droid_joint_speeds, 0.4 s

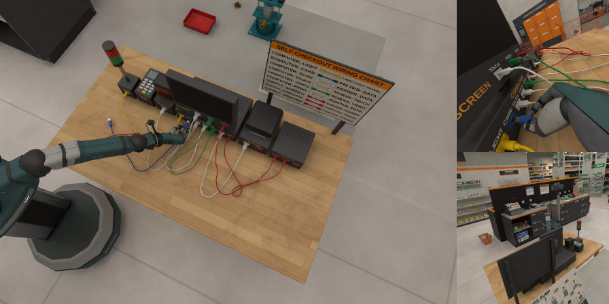R joints -50 69 50 -2 82, 597 684 893, -2 89 -45, 98 -7 -18, 2, tips 11 35 125, 16 59 126, 6 45 62. Torso joints 570. Base. Camera 1019 257 2088, -15 31 -94, 91 42 0

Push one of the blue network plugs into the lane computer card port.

[0.00, 0.00, 0.00, 0.00, 0.00, 1.00, -0.001, -0.003, 0.003, -0.002, 0.005, 0.002, 0.000, 0.000, 0.000, 0.000, 0.000, 0.000, 0.000]
